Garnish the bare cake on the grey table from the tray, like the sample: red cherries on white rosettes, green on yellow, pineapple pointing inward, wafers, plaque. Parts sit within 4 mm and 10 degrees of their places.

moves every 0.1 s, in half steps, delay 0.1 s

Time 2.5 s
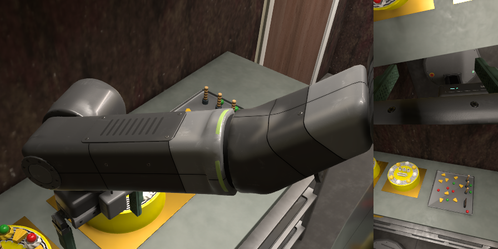C540 R475639341500600500571500570110e548539301

hold
B500497501
B500489504
B499478509
B499467514
R505498503 B499458518
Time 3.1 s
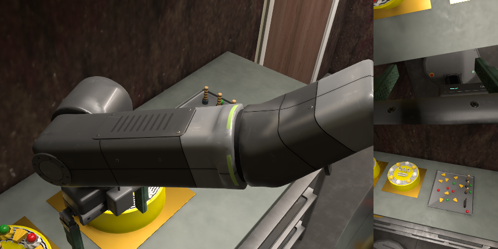C540 R478639343500600500570500571110e551539304

B499450521
B499443523
B499438525
R502500501 B499435527
B499434528
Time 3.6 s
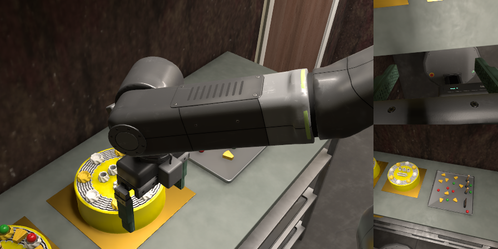C540 R497639358500600500563500578110e574539327

B499434527
B498436526
B498440525
B499446523
B499454519
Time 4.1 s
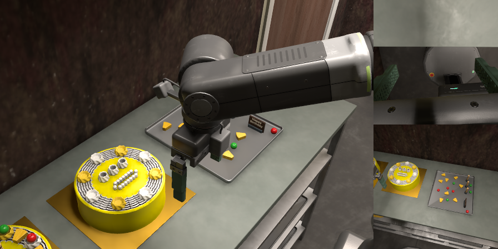C540 R515639375500600500555500584110e594539351

B499462515
B499472512
B500482508
hold
hold
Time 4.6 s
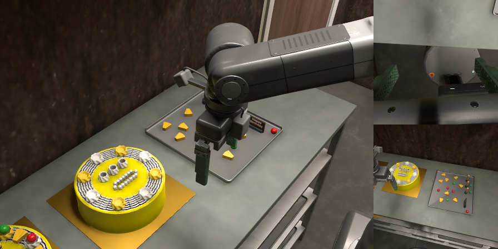C540 R521639382500600500552500586110e601539361

hold
hold
hold
R501506520500500500460
R500514541500500500460
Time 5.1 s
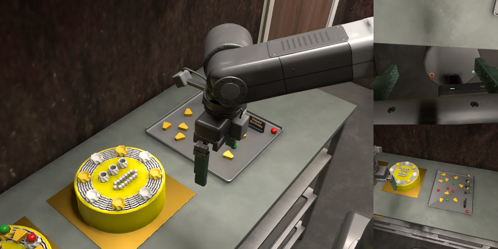C540 R521639382500600500552500586110e601539361

R496522562500500500460
R497528577
R497534591500500500460
R496536598501500501460
R497538599501500501470
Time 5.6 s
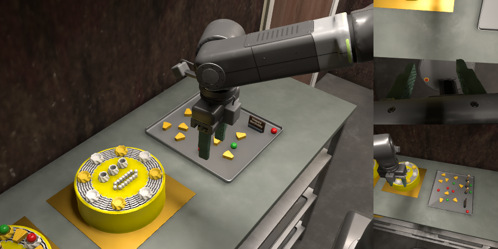C540 R520648405500600499552500586037e590542367

R496538598
R496536598
R496538598
R497540596
R497540596
